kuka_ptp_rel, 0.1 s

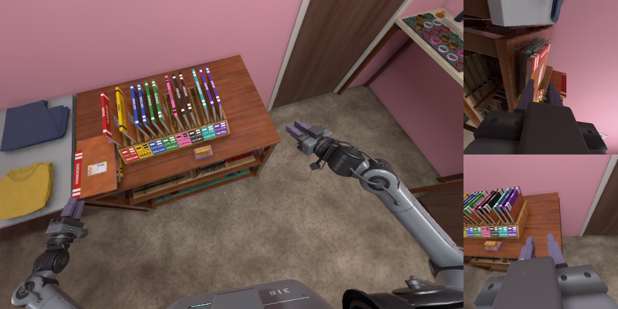R joints -16 55 3 131 -25 -28 61, 496 -274 256, 84 33 -43, 37 -93 0, 28. L joints -16 16 59 77 -61 9 95, 369 613 77, 97 -1 -23, 23 0 97, 28. Torso joints 462. Base. Camera 215 -8 789, 36 -5 -93, -14 -99 0

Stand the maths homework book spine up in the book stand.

L: PTP_REL {A1 1.53, A2 1.45, A3 -1.66, A4 -6.96, A5 -0.30, A6 6.36, A7 -4.31}
